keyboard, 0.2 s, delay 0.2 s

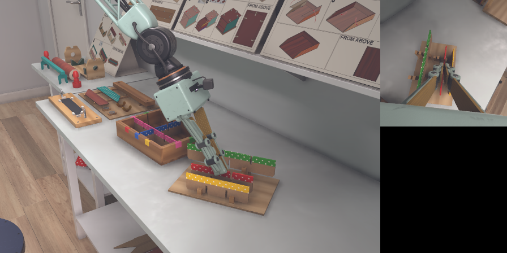R 70 503 869, 45 87 -20, -41 0 -91, 3. Camera 584, 0 41 91, 100 1 0

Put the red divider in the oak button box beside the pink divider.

> r6 x3
